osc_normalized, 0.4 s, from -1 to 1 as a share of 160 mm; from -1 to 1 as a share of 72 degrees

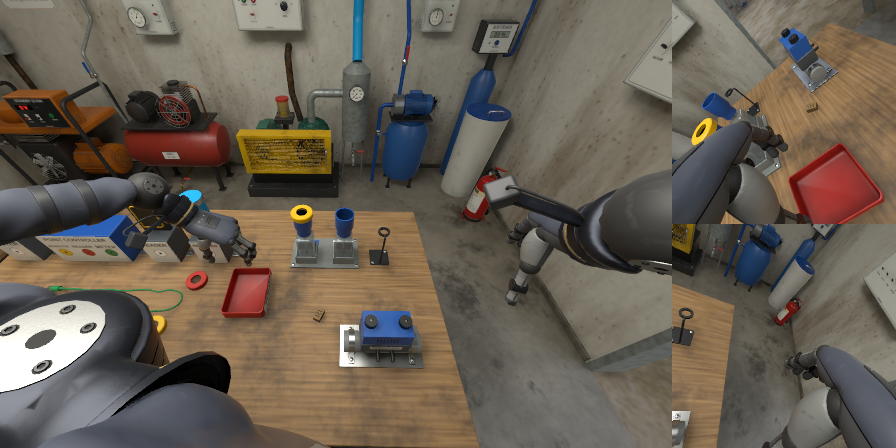R 445 -95 347, 0 0 -100, 100 0 0, 96, tips 15 -12 123, 21 106 124, 4 106 125, -13 107 122, -28 104 102. L 321 438 164, 0 0 -100, -46 89 0, 77, tips 15 -1 125, 23 -93 126, 6 -93 125, -10 -40 66, -21 -39 59. Base. Camera 121 39 668, 61 33 -72, 47 -88 0

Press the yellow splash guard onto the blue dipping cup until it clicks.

[0.000, 0.000, 0.000, 0.000, 0.000, 0.000, -1.00, 0.000, 0.000, 0.000, 0.000, 0.000, 0.000, 0.000, 0.000, 0.000, 0.000, 0.000, 0.000, 0.000, 0.000, 0.000, -0.370, 0.277, -0.206, -0.002, -0.003, 0.233, -0.60, 0.000, 0.000, 0.000, 0.000, 0.000, 0.000, 0.000, 0.000, 0.000, 0.000, 0.000, 0.000, 0.000, 0.000, 0.000, 0.000, 0.000, 0.000]
